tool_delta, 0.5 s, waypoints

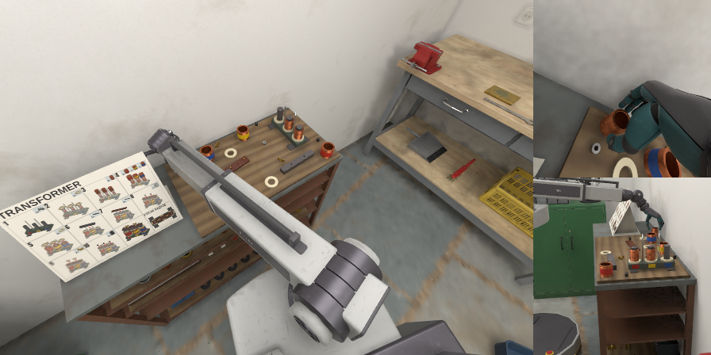R -413 768 639, 0 100 0, -37 0 93, 53, tips 15 13 122, 21 81 123, 4 82 123, -12 82 120, -28 83 106. Base. Camera 837, 0 82 57, 100 0 0

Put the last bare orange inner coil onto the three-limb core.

R500500501500500500481t500510500i500488500m500488500r500490500l500493501 B500500500
